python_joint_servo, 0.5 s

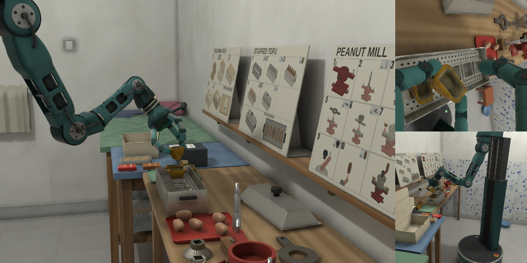R joints 3 18 103 -25 -87 133, 499 -182 959, -11 -76 -64, -90 -20 39, 58, tips 0 -38 152, 31 18 152, -33 19 152. Torso joints 708. Base. Camera -483 -1101 1259, 75 64 -19, 65 -76 0
arm.servo_j([0.054, 0.317, 1.798, -0.442, -1.512, 2.319])
arm.gripper.move(0.058)
arm.move_thumb(0.000, -0.038, 0.152)
arm.move_index(0.031, 0.018, 0.152)
arm.move_middle(-0.033, 0.019, 0.152)
torso.move(0.708)
base.move(0.000, 0.000, 0.000)

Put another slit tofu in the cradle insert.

arm.servo_j([0.182, 0.378, 1.614, -0.615, -1.554, 2.633])
arm.gripper.move(0.055)
arm.move_thumb(0.000, -0.037, 0.152)
arm.move_index(0.031, 0.018, 0.151)
arm.move_middle(-0.030, 0.018, 0.152)
